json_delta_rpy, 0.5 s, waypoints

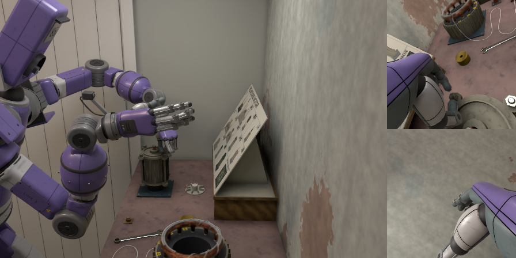R 545 -237 489, 83 53 18, 52 -85 10, 96, tips 15 -12 123, 21 106 124, 4 106 125, -13 107 122. L 519 180 166, 0 1 -100, -46 89 1, 9, tips 17 -29 107, 17 -64 108, 7 -43 74, -10 -41 66. Base. Camera 525 -1099 747, 7 93 -35, 100 -8 0

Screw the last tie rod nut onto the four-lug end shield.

{"right": {"position": {"x": 0.2, "y": -0.4, "z": -0.3}, "rotation": {"roll": -0.1, "pitch": -0.1, "yaw": 0.0}, "thumb": {"thumb_x": -0.1, "thumb_y": 0.1, "thumb_z": 0.0}}, "left": {"position": {"x": -1.2, "y": 0.8, "z": -0.3}, "rotation": {"roll": -0.1, "pitch": -0.1, "yaw": 40.8}, "thumb": {"thumb_x": 0.0, "thumb_y": 0.1, "thumb_z": 0.3}, "index": {"index_x": -0.1, "index_y": 0.1, "index_z": -0.1}, "middle": {"middle_x": 0.0, "middle_y": -0.1, "middle_z": 0.2}, "ring": {"ring_x": -0.1, "ring_y": -0.7, "ring_z": -0.7}}}
